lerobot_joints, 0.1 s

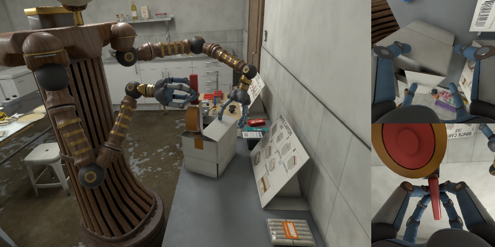R joints 36 28 -82 145 -29 -78 -4, 623 11 1224, 98 21 -3, -12 66 74, 13, tips 0 -19 176, 27 2 179, 18 14 171, -10 -7 170. L joints 52 93 -108 81 126 -75 -101, 697 299 973, -23 -43 -87, 44 75 -49, 147, tips 0 83 179, 84 0 179, -1 -84 179, -83 0 179. Torso joints 354. Base. Camera 1046 -855 1544, -44 79 -43, 89 45 -7
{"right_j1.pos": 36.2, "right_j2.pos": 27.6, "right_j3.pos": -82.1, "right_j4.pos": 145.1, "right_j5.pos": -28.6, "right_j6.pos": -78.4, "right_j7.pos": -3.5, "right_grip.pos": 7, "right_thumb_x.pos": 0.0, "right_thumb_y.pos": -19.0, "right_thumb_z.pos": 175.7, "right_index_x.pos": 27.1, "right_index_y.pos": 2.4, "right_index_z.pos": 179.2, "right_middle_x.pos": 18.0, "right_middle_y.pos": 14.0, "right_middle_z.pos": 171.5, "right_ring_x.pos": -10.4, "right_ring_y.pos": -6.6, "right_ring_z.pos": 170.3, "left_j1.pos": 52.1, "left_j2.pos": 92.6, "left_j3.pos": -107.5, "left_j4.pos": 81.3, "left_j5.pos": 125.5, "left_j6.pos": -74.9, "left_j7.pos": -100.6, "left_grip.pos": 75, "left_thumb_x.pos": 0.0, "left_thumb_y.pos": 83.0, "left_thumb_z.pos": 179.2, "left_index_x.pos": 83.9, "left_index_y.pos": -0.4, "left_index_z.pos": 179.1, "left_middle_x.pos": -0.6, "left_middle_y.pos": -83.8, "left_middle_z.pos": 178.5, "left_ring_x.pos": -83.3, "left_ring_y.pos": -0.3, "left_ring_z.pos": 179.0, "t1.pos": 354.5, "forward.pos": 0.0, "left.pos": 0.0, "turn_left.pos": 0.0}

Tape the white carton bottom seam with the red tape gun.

{"right_j1.pos": 46.1, "right_j2.pos": 23.0, "right_j3.pos": -85.7, "right_j4.pos": 145.5, "right_j5.pos": -24.6, "right_j6.pos": -71.6, "right_j7.pos": -1.5, "right_grip.pos": 0, "right_thumb_x.pos": -2.0, "right_thumb_y.pos": 3.0, "right_thumb_z.pos": 160.8, "right_index_x.pos": -14.4, "right_index_y.pos": -7.8, "right_index_z.pos": 150.1, "right_middle_x.pos": 6.5, "right_middle_y.pos": -13.9, "right_middle_z.pos": 150.7, "right_ring_x.pos": 14.6, "right_ring_y.pos": 10.3, "right_ring_z.pos": 150.4, "left_j1.pos": 52.7, "left_j2.pos": 93.8, "left_j3.pos": -106.8, "left_j4.pos": 81.7, "left_j5.pos": 126.1, "left_j6.pos": -76.0, "left_j7.pos": -100.7, "left_grip.pos": 67, "left_thumb_x.pos": 0.0, "left_thumb_y.pos": 77.4, "left_thumb_z.pos": 179.2, "left_index_x.pos": 72.9, "left_index_y.pos": -0.4, "left_index_z.pos": 179.1, "left_middle_x.pos": 0.4, "left_middle_y.pos": -71.8, "left_middle_z.pos": 179.5, "left_ring_x.pos": -72.3, "left_ring_y.pos": -0.3, "left_ring_z.pos": 179.0, "t1.pos": 354.1, "forward.pos": 0.0, "left.pos": 0.1, "turn_left.pos": 0.0}
